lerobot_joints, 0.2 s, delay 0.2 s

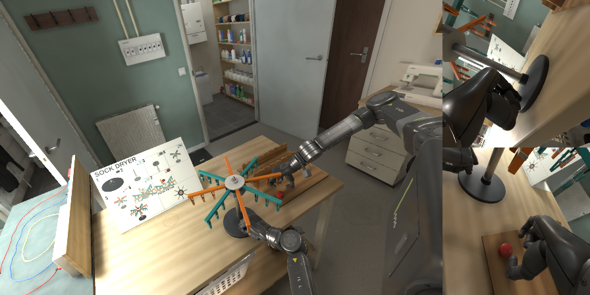R joints 71 71 -100 117 44 -37 44, 407 -272 62, 0 0 -100, 92 39 0, 25, tips 16 19 106, 16 74 107, 6 44 75, -10 40 66, -21 39 59. L joints 14 6 -58 94 -52 -58 45, 459 -29 20, 63 23 -74, -75 41 -52, 0, tips 21 -44 80, 17 -51 125, 6 -43 75, -10 -40 66, -22 -38 60. Torso joints 389. Base. Camera 168 351 758, 55 -62 -56, -81 -57 -15
{"right_j1.pos": 70.8, "right_j2.pos": 71.3, "right_j3.pos": -100.2, "right_j4.pos": 117.1, "right_j5.pos": 43.7, "right_j6.pos": -37.3, "right_j7.pos": 44.3, "right_grip.pos": 26, "right_thumb_x.pos": 16.3, "right_thumb_y.pos": 19.3, "right_thumb_z.pos": 106.1, "right_index_x.pos": 16.4, "right_index_y.pos": 74.2, "right_index_z.pos": 107.3, "right_middle_x.pos": 6.1, "right_middle_y.pos": 44.0, "right_middle_z.pos": 74.5, "right_ring_x.pos": -9.8, "right_ring_y.pos": 39.9, "right_ring_z.pos": 66.0, "right_little_x.pos": -21.5, "right_little_y.pos": 38.8, "right_little_z.pos": 59.2, "left_j1.pos": 13.8, "left_j2.pos": 6.0, "left_j3.pos": -58.0, "left_j4.pos": 93.8, "left_j5.pos": -51.7, "left_j6.pos": -58.2, "left_j7.pos": 45.4, "left_grip.pos": 0, "left_thumb_x.pos": 21.5, "left_thumb_y.pos": -44.4, "left_thumb_z.pos": 80.3, "left_index_x.pos": 16.7, "left_index_y.pos": -50.9, "left_index_z.pos": 125.3, "left_middle_x.pos": 5.8, "left_middle_y.pos": -43.3, "left_middle_z.pos": 74.8, "left_ring_x.pos": -9.9, "left_ring_y.pos": -40.0, "left_ring_z.pos": 66.2, "left_little_x.pos": -22.3, "left_little_y.pos": -38.4, "left_little_z.pos": 59.6, "t1.pos": 389.3, "forward.pos": 0.0, "left.pos": 0.0, "turn_left.pos": 0.0}

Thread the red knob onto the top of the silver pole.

{"right_j1.pos": 69.7, "right_j2.pos": 70.6, "right_j3.pos": -100.1, "right_j4.pos": 116.3, "right_j5.pos": 41.9, "right_j6.pos": -36.7, "right_j7.pos": 45.5, "right_grip.pos": 26, "right_thumb_x.pos": 16.3, "right_thumb_y.pos": 19.2, "right_thumb_z.pos": 106.1, "right_index_x.pos": 16.7, "right_index_y.pos": 74.4, "right_index_z.pos": 107.1, "right_middle_x.pos": 6.1, "right_middle_y.pos": 44.0, "right_middle_z.pos": 74.5, "right_ring_x.pos": -9.9, "right_ring_y.pos": 40.0, "right_ring_z.pos": 65.4, "right_little_x.pos": -20.6, "right_little_y.pos": 38.1, "right_little_z.pos": 58.4, "left_j1.pos": 13.7, "left_j2.pos": 6.0, "left_j3.pos": -58.0, "left_j4.pos": 92.9, "left_j5.pos": -51.2, "left_j6.pos": -58.1, "left_j7.pos": 45.6, "left_grip.pos": 0, "left_thumb_x.pos": 21.4, "left_thumb_y.pos": -44.5, "left_thumb_z.pos": 80.4, "left_index_x.pos": 17.8, "left_index_y.pos": -47.4, "left_index_z.pos": 123.2, "left_middle_x.pos": 5.7, "left_middle_y.pos": -43.3, "left_middle_z.pos": 75.6, "left_ring_x.pos": -10.1, "left_ring_y.pos": -40.2, "left_ring_z.pos": 65.9, "left_little_x.pos": -22.3, "left_little_y.pos": -38.4, "left_little_z.pos": 59.5, "t1.pos": 389.1, "forward.pos": 0.0, "left.pos": -0.1, "turn_left.pos": 0.0}
